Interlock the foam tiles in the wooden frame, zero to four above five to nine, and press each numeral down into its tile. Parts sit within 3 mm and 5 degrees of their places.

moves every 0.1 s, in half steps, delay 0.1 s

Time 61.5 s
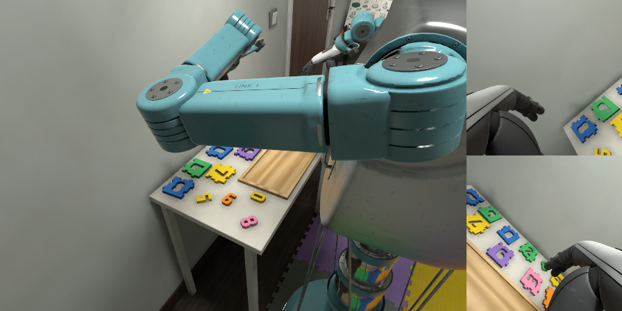C537 R571609494500600500414500551096t515488623i521606624m504606625e660573461 L481588427500600500586500449096t515512623i521394624m504394625e474551347

hold
R493500501500496500500
R482500504500492500500
R465502510500482500500
R448504514500474500500
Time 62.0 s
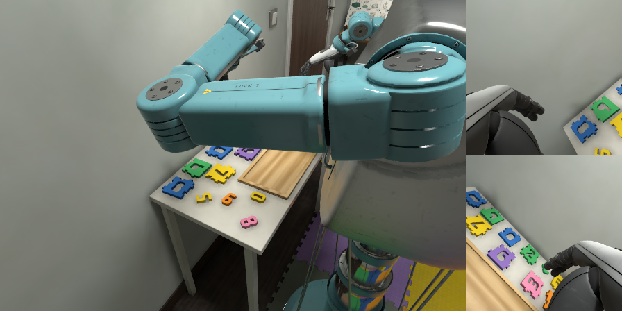C537 R568609495500600500412500547096t515488623i521606624m504606625e659572463 L481588427500600500586500449096t515512623i521394624m504394625e474551347

R436504516500466500500
R427504516499462502500
R432504514499466502500
R442502513500470500500
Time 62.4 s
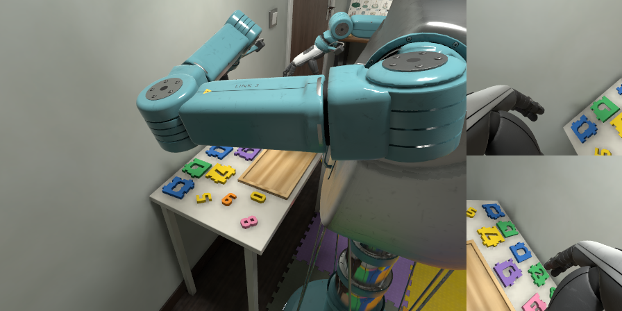C537 R554610498500600500403500523096t515488623i521606624m504606625e650564478 L481588428500600500586500449096t515512623i521394624m504394625e474551347

R450502511499474502500
R464502512501482503500
R473502510501486503500e473494515
R482500504e483510506
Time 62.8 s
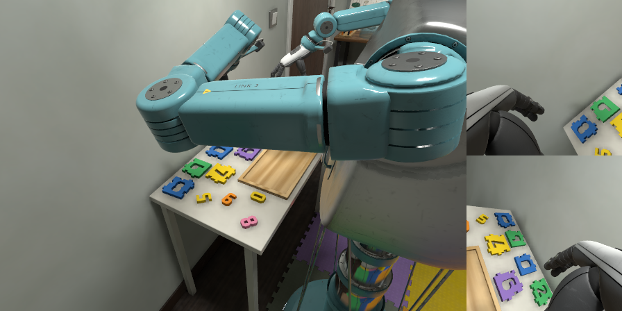C537 R545610501500600500400500507096t515488623i521606624m504606625e639550489 L481588427500600500586500449096t515512623i521394624m504394625e474551347

R493500501500496500500e491502504
hold
hold
B500499501
B503492506
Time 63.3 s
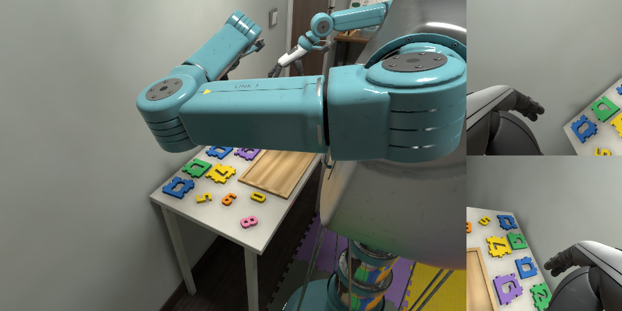C537 R543610501500600500400500504096t515488623i521606624m504606625e637551490 L481588427500600500586500449096t515512623i521394624m504394625e474551347

B508480515
B513467525
B517456533
B520450539
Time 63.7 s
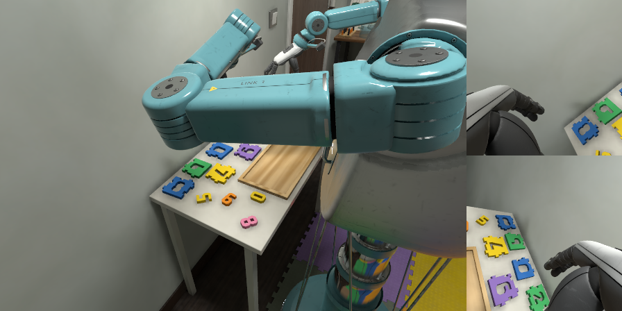C537 R539610507500600500400500499096t515488623i521606624m504606625e633551501 L479588431500600500588500453096t515512623i521394624m504394625e477551351

B521448541
B520450538
B518457533
B514467526
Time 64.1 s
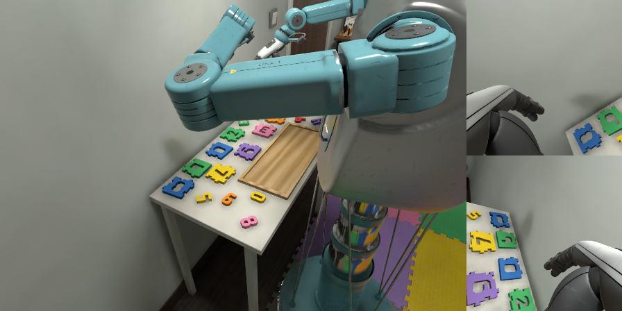C537 R523611528500600500401500486096t515488623i521606624m504606625e616551536 L475588445500600500594500465096t515512623i521394624m504394625e483551365

B508480517
B503493506
hold
hold
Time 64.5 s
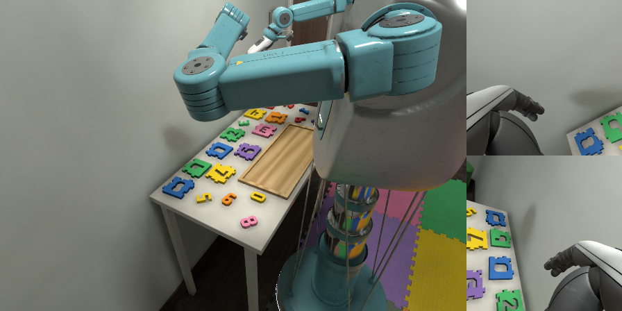C537 R518611534500600500402500482096t515488623i521606624m504606625e612551543 L473588448500600500595500469096t515512623i521394624m504394625e484551368

hold
hold
hold
hold
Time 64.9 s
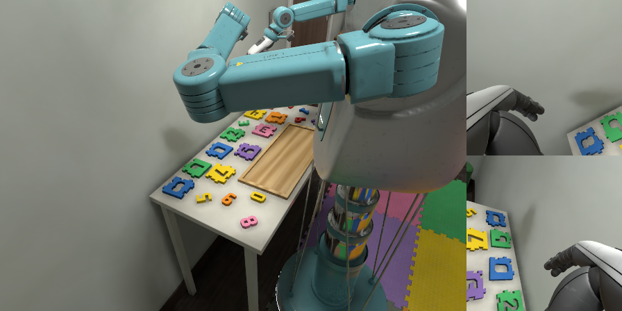C537 R518611533500600500402500482096t515488623i521606624m504606625e612551542 L473588448500600500595500469096t515512623i521394624m504394625e484551368

hold
R500504500 L500504500
R500512500e499508501 L500512500e503528503
R500522500e497514503 L500522500e503552506
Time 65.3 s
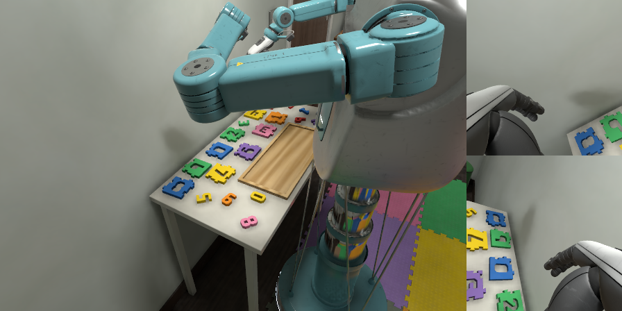C537 R518611533500600500402500482096t515488623i521606624m504606625e612551542 L473589448500600500595500469096t515512623i521394624m504394625e484551368

R500532500e497520503 L500534500e502562507
R499540501e496526504 L499542501e502566507
R500550500e494532503 L499550501e502572507
R500554500e494536503 L500554500e503576506
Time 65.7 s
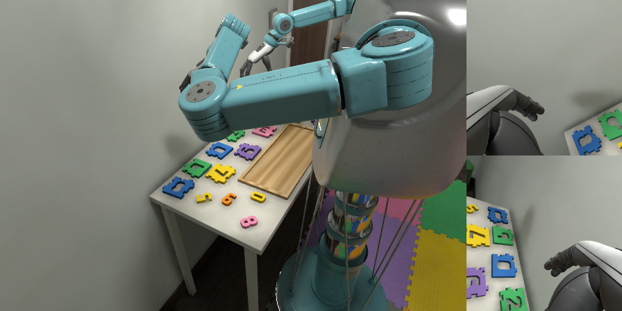C537 R518619533500600500402500482096t515488623i521606624m504606625e611557543 L473597448500600500595500469096t515512623i521394624m504394625e485567369

R500548500e493528505 L500548500e500566506
R500542500e492520506 L500542500e497558506
R500542500e490514505 L500542500e497558506
R499542499e489514506 L500544500e499560507
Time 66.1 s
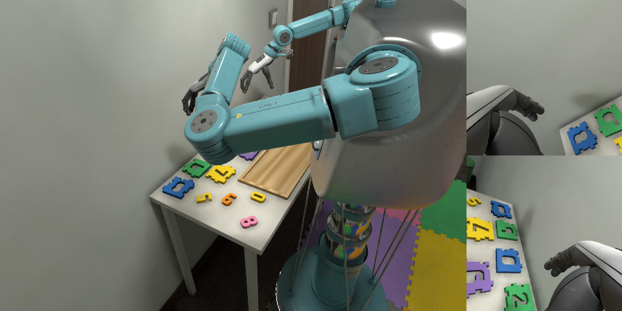C537 R518628533500600500402500482096t515488623i521606624m504606625e610562544 L473606448500600500595500469096t515512623i521394624m504394625e485578370

R499544499e488516505 L500544500e499558507
R500542500499500499500e488514505 L500542500e497556506
R500538500e488508505 L500538500e496552507
R499540501e488510505 L500540500499500499500e496554507
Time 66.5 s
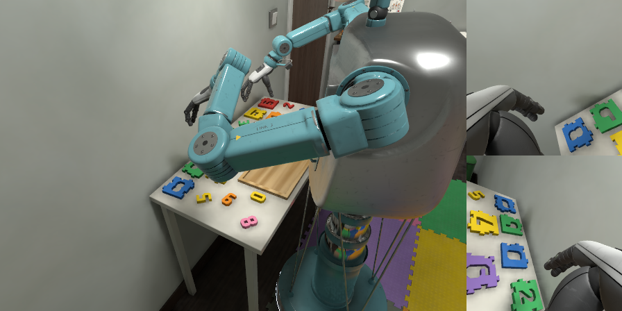C537 R518638533501600500402501482096t515488623i521606624m504606625e608565545 L473615448500600500595500469096t515512623i521394624m504394625e485591371

R500540500e486510504 L500540500e498554509
R500536500e487510502 L499538501e496552507
R500538500e489514501 L500538500e496554507
R500540500e489518501 L500540500e496558507
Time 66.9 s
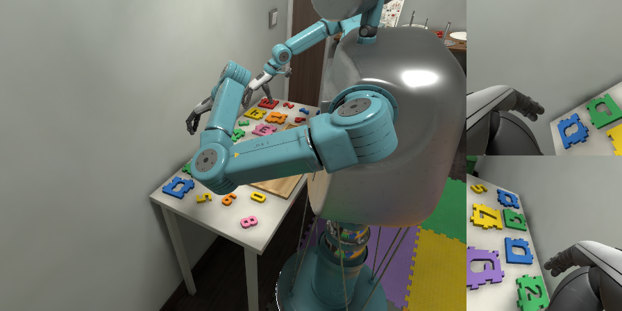C537 R518646533501600500402501482096t515488623i521606624m504606625e605567546 L473624448501600500595499469096t515512623i521394624m504394625e484602373

R500542500e489520501 L500542500e498560509
R500542500e489520501 L500542500500500500500e498560509
R500542500e489522501 L501540501e498558509
R500540500e489522501 L500538500e492548506
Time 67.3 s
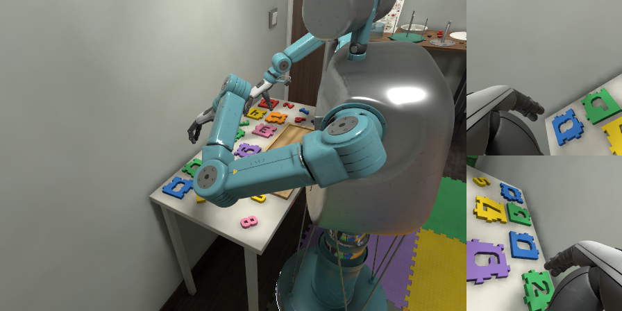C537 R518656533501600500402501482096t515488623i521606624m504606625e602572546 L473634448501600500595499469096t515512623i521394624m504394625e483618375

R500538500e490520499 L500538500e485536502
R500532500e490516499 L500532500e479528502
R501522499e493508496 L501524499e480520504
R501512501501500501500e497504497 L501512499501500501500e486510501
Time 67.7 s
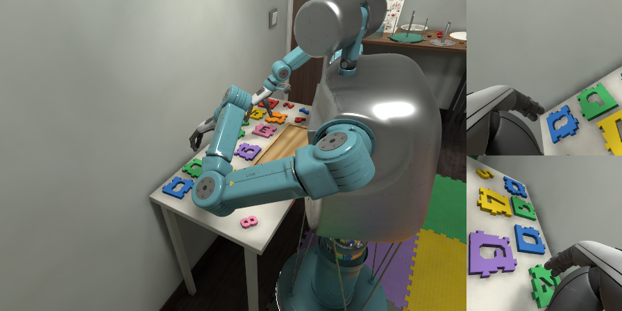C537 R518664533501600500402501482096t515488623i521606624m504606625e600575546 L473641448501600500595499469096t515512623i521394624m504394625e479624376

Re499504499
R501500499 L501498501500500500500
hold
hold
